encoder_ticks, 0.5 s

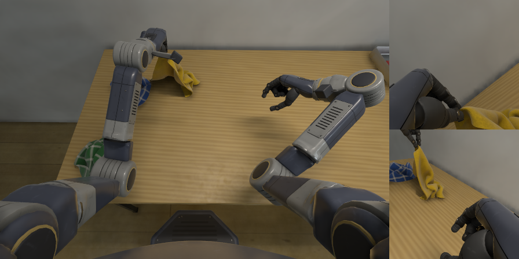R joints 1 32 40 93 35 -110 -39, 491 -245 982, -3 45 -89, 90 39 17, 21, tips 15 21 124, 15 72 125, 6 43 75, -10 40 66, -21 39 60. L joints -3 35 -7 85 3 -56 2, 672 106 1027, 44 -8 -90, -89 14 -44, 0, tips 15 -41 126, 16 -55 127, 6 -45 63, -10 -43 56, -22 -42 51. Torso joints 635. Base. Head 0 60. Camera 101 -1 1479, 49 0 -87, 0 -100 0
2062,2408,2497,3105,2447,798,1602,21,15,21,124,15,72,125,6,43,75,-10,40,66,-21,39,60,2012,2444,1968,3017,2079,1407,2075,0,15,-41,126,16,-55,127,6,-45,63,-10,-43,56,-22,-42,51,635,0,0,2048,2048,2733

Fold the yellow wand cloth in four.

2062,2408,2497,3104,2447,798,1602,21,15,21,124,15,72,125,6,43,75,-10,40,66,-21,39,60,1991,2399,1956,3181,2058,1421,2089,0,21,-85,102,25,-12,101,6,-45,63,-10,-43,56,-22,-42,51,635,0,0,2048,2047,2733
